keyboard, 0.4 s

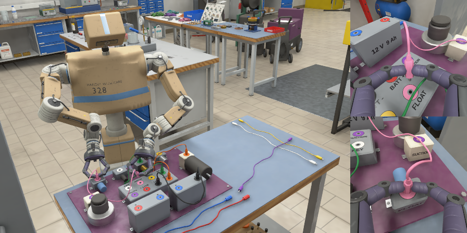R -387 857 1154, 23 49 -84, -96 -2 -27, 7, tips 0 -13 129, 0 11 130. L -194 813 1097, -23 40 -89, -97 0 25, 5, tips 0 12 129, 0 -10 131. Base. Camera 906, -2 44 90, 100 4 0

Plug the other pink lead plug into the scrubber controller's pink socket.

R> x7 L> d1 f6 w5 k7 j2 x5
